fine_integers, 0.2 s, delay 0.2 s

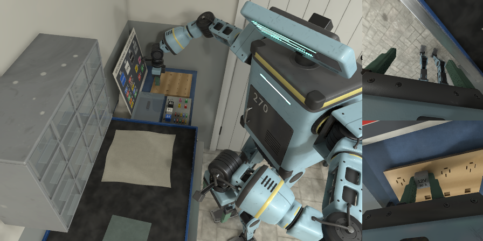R 272 -696 20, -1 0 -100, -50 -87 0, 27. L 415 208 251, 0 0 -100, 0 -100 0, 110. Base. Camera 727 544 1098, -31 -61 -73, -91 41 5
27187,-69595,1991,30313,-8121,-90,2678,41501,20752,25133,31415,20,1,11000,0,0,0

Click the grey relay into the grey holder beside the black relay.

26923,-66337,6212,30313,-8117,-98,0,41500,20754,25130,31415,20,0,11000,-8,1,1
